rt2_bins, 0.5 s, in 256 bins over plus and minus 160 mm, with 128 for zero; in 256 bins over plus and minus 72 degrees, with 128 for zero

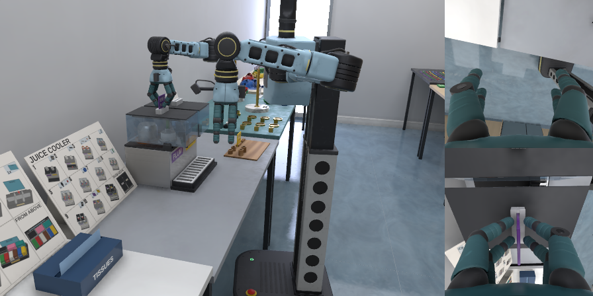R 522 25 332, -2 1 -100, -98 19 2, 14, tips 19 -15 131, 19 15 131, -19 15 131, -19 -15 131. L 236 528 377, 0 0 -100, 0 -100 0, 112, tips 19 66 131, 19 -66 131, -19 -66 131, -19 66 131. Base. Camera 168 1524 677, 7 -94 -33, -100 -8 2

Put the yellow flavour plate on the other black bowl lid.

0 125 122 176 128 128 128 222 128 128 128 128 128 128 128 128 128 128 128 128 128 128 128 128 128 128 0 128 128 128 128 128 128 128 128 128 128 128 128 128 128 128
